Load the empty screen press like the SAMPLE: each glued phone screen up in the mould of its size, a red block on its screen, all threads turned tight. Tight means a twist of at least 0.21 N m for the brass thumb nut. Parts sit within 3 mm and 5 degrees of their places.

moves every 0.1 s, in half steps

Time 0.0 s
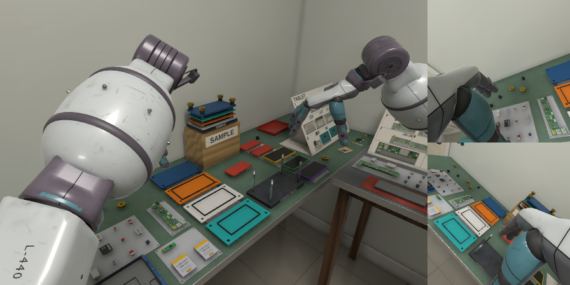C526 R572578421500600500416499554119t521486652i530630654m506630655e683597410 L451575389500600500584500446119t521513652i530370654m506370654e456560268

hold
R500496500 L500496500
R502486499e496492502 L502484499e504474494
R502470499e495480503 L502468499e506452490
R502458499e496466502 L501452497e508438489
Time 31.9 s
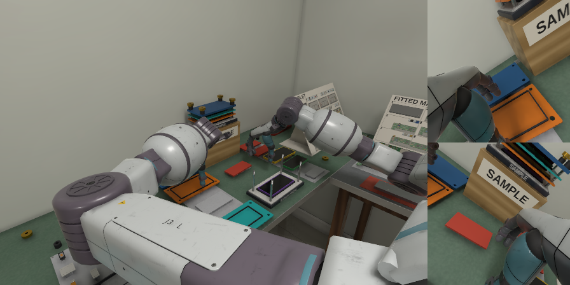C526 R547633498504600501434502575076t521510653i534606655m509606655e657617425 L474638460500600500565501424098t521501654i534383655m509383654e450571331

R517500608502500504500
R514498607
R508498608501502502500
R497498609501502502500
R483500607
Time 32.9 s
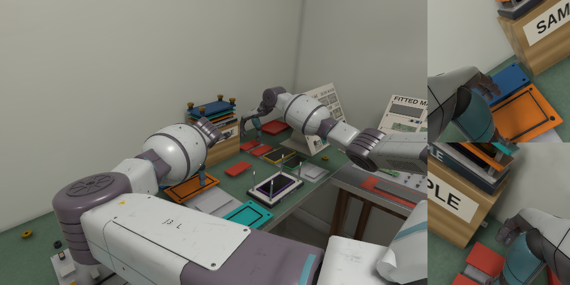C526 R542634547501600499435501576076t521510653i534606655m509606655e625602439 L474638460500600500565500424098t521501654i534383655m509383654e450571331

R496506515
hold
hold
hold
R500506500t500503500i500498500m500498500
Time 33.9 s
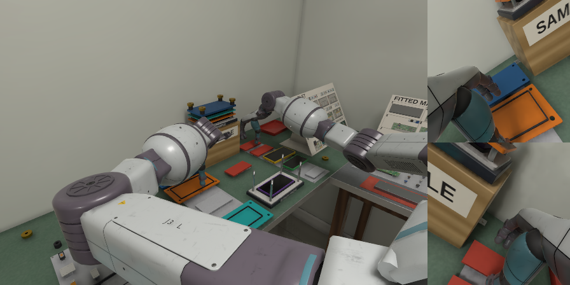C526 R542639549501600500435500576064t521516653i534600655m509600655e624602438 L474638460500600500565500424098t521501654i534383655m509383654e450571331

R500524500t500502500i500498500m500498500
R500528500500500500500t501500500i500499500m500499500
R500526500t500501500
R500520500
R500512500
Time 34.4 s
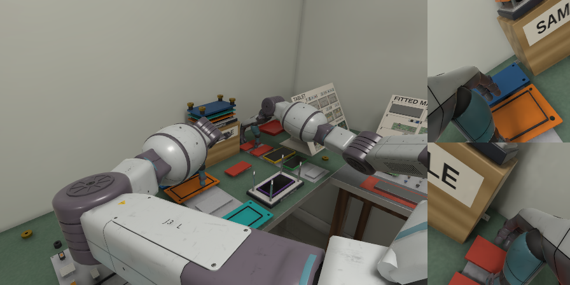C526 R542645549500600500435500576062t521517653i534599655m509599655e623604437 L474638460500600500565500424098t521501654i534383655m509383654e450571331

hold
hold
hold
Rt500503500i500496500m500496500
Rt500507500i500493500m500493500
R500500500500498500500t500510500i500490500m500490500
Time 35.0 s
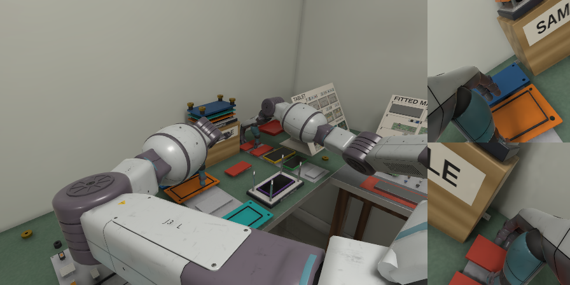C526 R542646549500600500435500576053t521521653i534594655m509594655e623605437 L474638460500600500565500424098t521501654i534383655m509383654e450571331

Rt500510500i500495500m500495500
Rt500502499i500499499m500499499
Rt501509498i499496499m500496498
R500500500t501516497i499492498m499492497
R500496500t501517497
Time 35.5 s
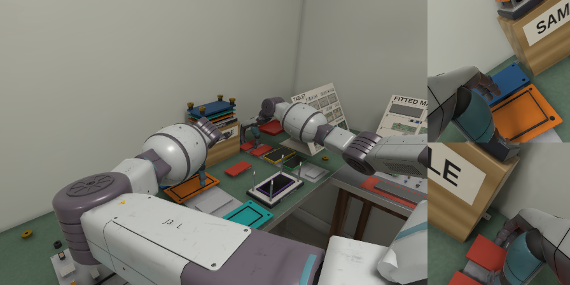C526 R542646549500600500434500575050t521522653i534593654m509593654e623605437 L474638460500600500565500424098t521501654i534383655m509383654e450571331

R500486500t501518497i499490499m499491498
R502474499i499491499
R507468496
R512468489
R522476469501500497500
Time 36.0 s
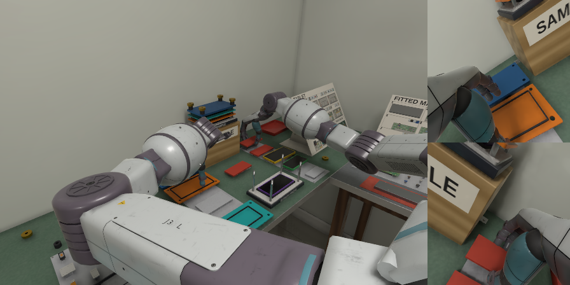C526 R544639548500600500434500575050t521522653i534593654m509592654e626604438 L474638460500600500565500424098t521501654i534383655m509383654e450571331

R531484446503502496500e571522485
R528480423503500496500
R521468404501500497500
R509460394
R504456393499500498500
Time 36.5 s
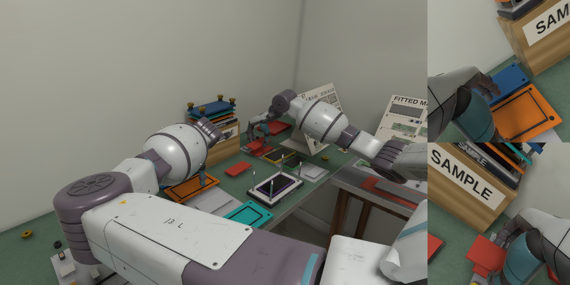C526 R549631525503600504435499576050t521522653i534592654m509592654e646610432 L474638460500600500565500424098t521501654i534383655m509383654e450571331

R500454394499500498500
R500456394499500498500
R500458393499500498500
R501460392498500496500
R505464390
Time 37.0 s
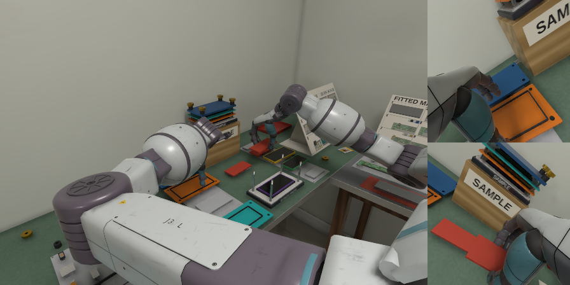C526 R550620497505600506435499576050t521522653i534592654m509592654e658612427 L474638460500600500565500424098t521501654i534383655m509383654e450571331

R508468391
R508478388499500498500
R511484389e532500488
R517492391498500496500
R517500395
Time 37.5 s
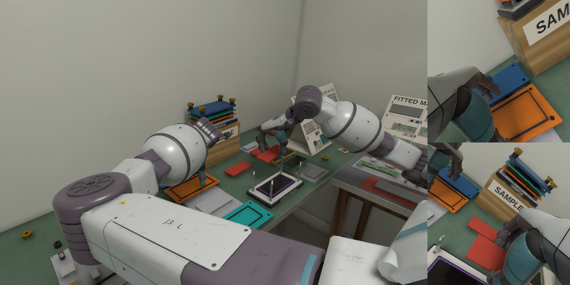C526 R553616468506600507435499576050t521522653i534592654m509592654e667613423 L474638460500600500565500424098t521501654i534383655m509383654e450571331

R513510415
R510520441499500498500
R506536468
R503552487
R501564497
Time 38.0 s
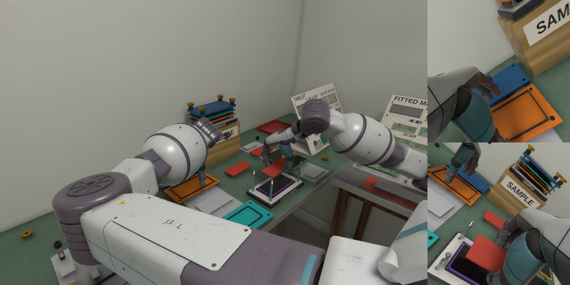C526 R555626457507600506435500576050t521522653i534592654m509592654e673617418 L474638460500600500565500424098t521501654i534383655m509383654e450571331

R500568500
R500554500
R500534500
R500516500
hold
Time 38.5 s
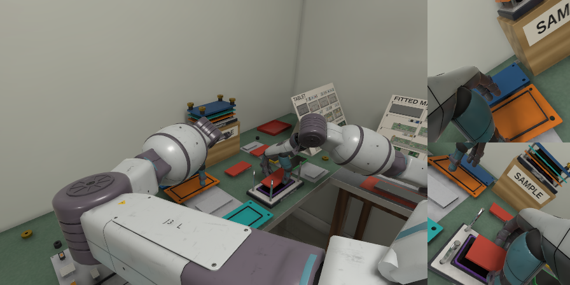C526 R555636457507600506435500576050t521522653i534592654m509592654e675620414 L474638460500600500565500424098t521501654i534383655m509383654e450571331

hold
hold
R500504500 L500506500t500498500i500503500m500502500
R500510500 L498512501i500502500
R500516500502498499500 L498516501t500492501i500504501m500505500
R500516500t500517497m500492498 L497516504t500499500i500501500m500501500
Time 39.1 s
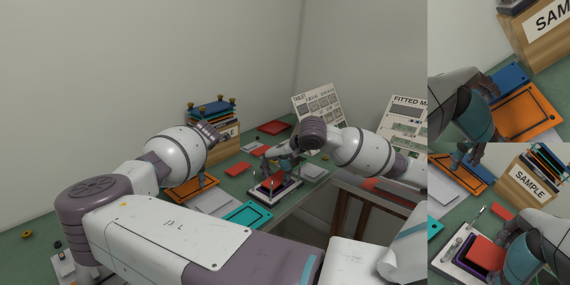C526 R555638457507599507434500575050t521522653i534592654m509592654e676620413 L474640460500600500565500424089t521496654i534386655m509387654e450572331

R502516499 L499518503t500497500i500502500m500502500
R500512500 L498518501t500493500i500505500m500504500
R500506500 L498520501t500502499i500499500m500499500
R500502500 L498520501
L498520501
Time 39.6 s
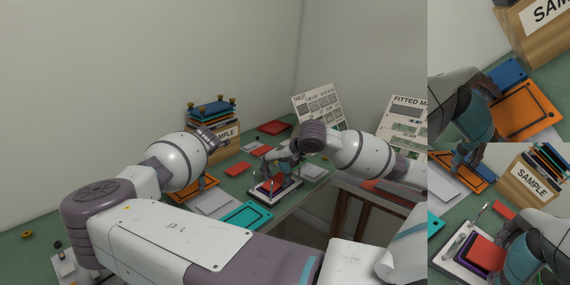C526 R555640457507599507434500575050t520522653i534592654m509593654e677621412 L474646461500600500565500424090t521497653i534386655m509386654e451574332

L498516501t500502500
L500510500
hold
Lm501499501
hold
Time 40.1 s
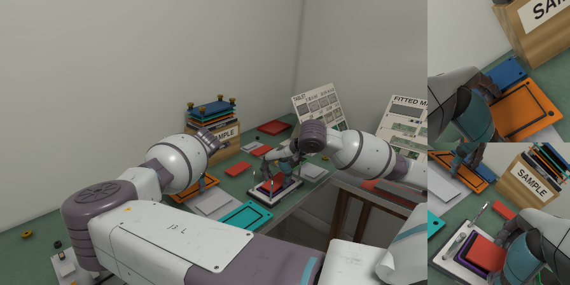C526 R555640457507599507434499575050t520522653i534592654m509593654e677621412 L474647461499600501565501424092t521499653i534386655m509386654e451575332

Rt501513498i499493499m500494499 Lt500502500i500498500m501497501
Rt500504500i500498500m500498500 L500508500t500506500i500494500m501493500
Rt500499500i500501500m500501500 L498512501t500510500i500492500m500488500
L498512501t500509500m500488500
Ri500501500 L498514501t500504500i500494500m500490500
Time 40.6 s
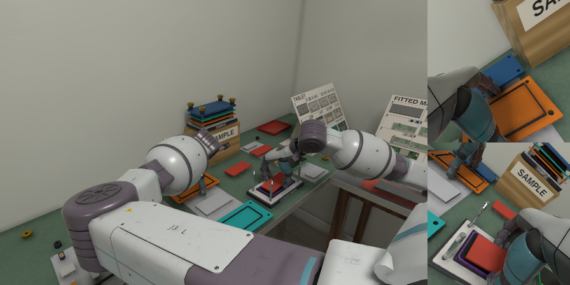C526 R555640457507599507434500575054t520520653i534594655m509594655e677621412 L473648461499600501565501424114t521510653i534377655m509375655e451576332

Rt500499500i500501500m500501500 L499510503i500497500
R500496500t500497500i500503500m500503500 L498510501t500499500i500499500m500496499
R500488500t500494500i500506500m500507500 L498506501i500501500m500498499
R500478500t501496500
R499466503m500503500 Lt500498501
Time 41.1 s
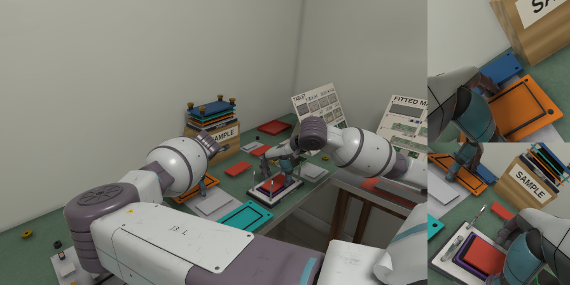C526 R555637457507599507434499575065t521515653i534600655m509601655e676620413 L473650461499600501565501424115t521509653i534376655m509372654e452577332

R500456509 Lt500493502i500502501m500503501
R505446524 Lt500489502i500504501m500506501
R510442542 Lt500489502i500505501m499507501
R516438563498500501500 Lt500486502i499507501m499508501
R520436580496502502500 Lt501489501
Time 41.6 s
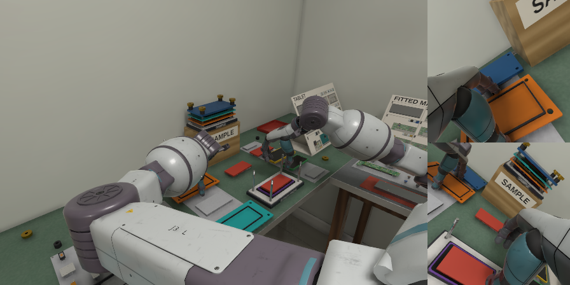C526 R558622467507600506434500575065t521515653i534600655m509601655e675615419 L473650461499600501565501424104t521502655i534377655m509376655e452576332

R524444591496502502500 Lt501493501i499504501m500503500
R527458598497502504500 L500502500499500498500t501497500i500503500m500501500
R529486602497502504500 Lt500499500i500502500m500499500
R531510601497504504500 Lt500501500i500501500
R531538596499504503500 Lt500501500m500498500
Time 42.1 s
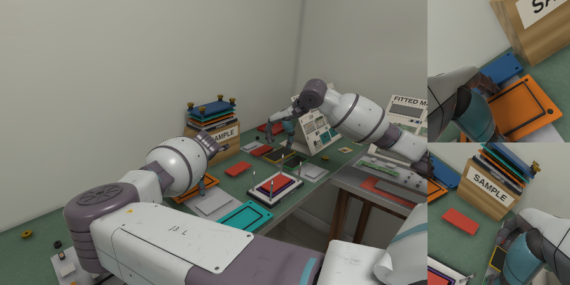C526 R565617493504600502436501577065t521515653i534600655m509601655e674608424 L473650461500600501565501424107t521503654i534377655m509376655e452576332

R529554593500504504500 Lm500499500
R528560591498504505500 Lt500501500
R528558591 Li500501500
R524552582499502503500
R519544569500502504500 Lt501501499
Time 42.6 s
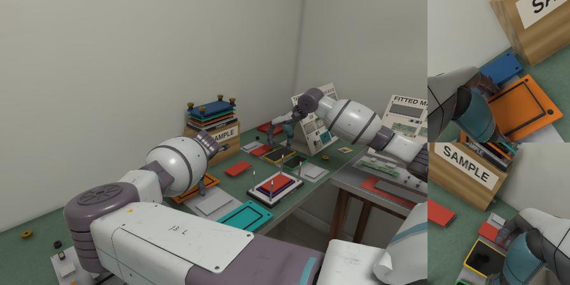C526 R572631516501600499438501578065t521515653i534600655m509601655e671610424 L473650461500600500565501424108t521505654i534377655m509376655e452576332

R514530549
R510520529 Li500499500
R504510512502502499500 Li501500500
Lt500504500i500499500
Li500499500
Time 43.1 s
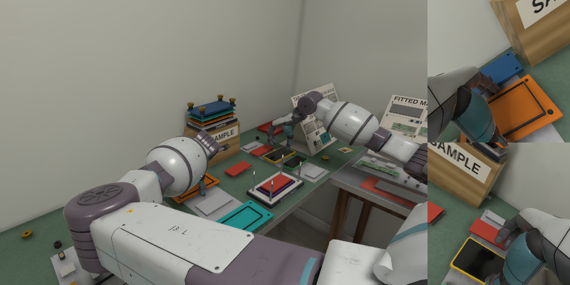C526 R574634521500600500439500579065t521515653i534600655m509601655e669610425 L473650461500600500565501424111t522507653i534376655m509375654e452576332

Lt500502500
Lt500498500i500502500m500502500
Lt500494500i500506500m500505500
Lt500492500i500508500m500509500
Lt500496500i499500500m500504500
